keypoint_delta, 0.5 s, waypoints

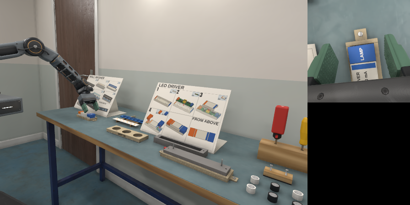R -389 282 1155, 47 79 -38, -62 -1 -79, 69. Base. Camera 351, 1 19 98, 100 -5 0

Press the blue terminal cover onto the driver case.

R461422531507500509493499491 B500500500
